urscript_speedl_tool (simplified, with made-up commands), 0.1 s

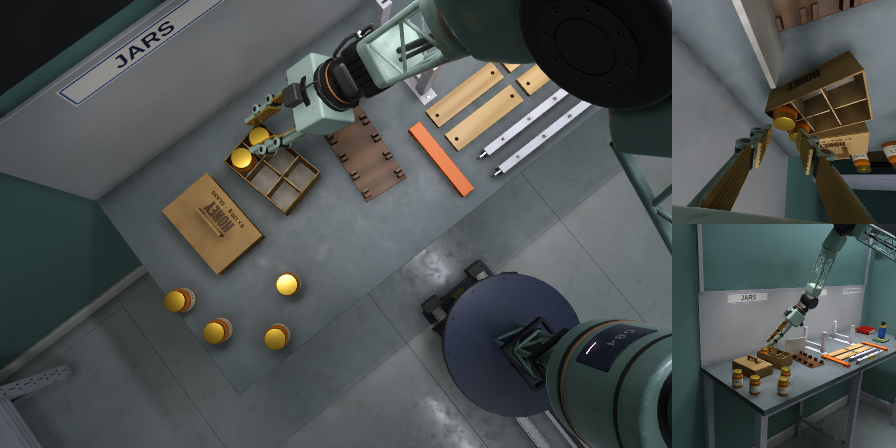R -158 979 293, -66 74 -12, 17 0 -98, 50. Camera 1104, 0 99 10, 100 0 0

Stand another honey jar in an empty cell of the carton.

speedl(in_tool([-0.025, 0.184, -0.048, -0.04, -0.01, -0.07]), a=5)
rq_move(165)
